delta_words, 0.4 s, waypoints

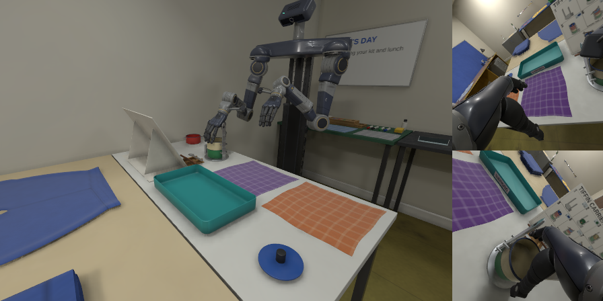R -44 294 1079, -8 100 4, -53 -1 -85, 96, tips 15 -20 118, 21 112 121, 4 114 121, -13 115 117, -28 110 98. L 195 196 1005, -9 98 -15, 51 17 84, 96, tips 15 12 123, 21 -106 124, 4 -106 125, -13 -107 122, -28 -104 102. Base. Camera 399, 0 32 95, 100 0 0

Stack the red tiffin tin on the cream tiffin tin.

R left 8 up 119 away 11 cw 5 close 1t500500500i500504497m500499501r500500500l500501499 L right 0
